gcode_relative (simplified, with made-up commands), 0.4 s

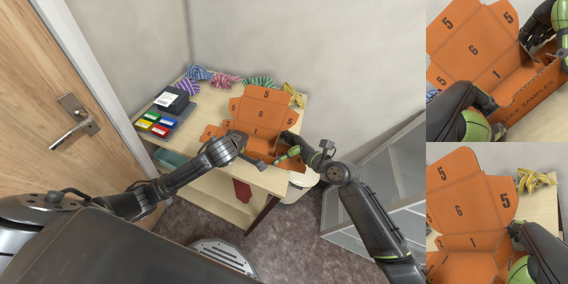R 530 -63 837, 2 87 -50, 100 -2 0, 96, tips 11 -33 110, 20 121 115, 4 119 118, -12 119 114, -29 117 93. L 465 57 828, 22 -1 -98, -97 13 -22, 0, tips 15 -41 124, 24 -53 126, 6 -52 124, -10 -43 56, -22 -41 51. Base. Camera 91 24 1335, 59 22 -78, 35 -94 0

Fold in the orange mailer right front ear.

T1 G91 G1 X-2.7 Y-2.7 Z1.4 A0.1 B0.2 C0.2 S96.0
T1 M100 (thumb) -0.1 -9.7 -6.9
T1 M100 (index) -0.6 8.1 -6.2
T1 M100 (middle) 0.1 -8.1 3.4
T1 M100 (ring) 0.0 -10.3 3.4
T1 M100 (little) 0.5 -16.8 11.0
T2 G91 G1 X0.2 Y0.5 Z-0.1
T2 M100 (thumb) -1.9 0.9 1.0
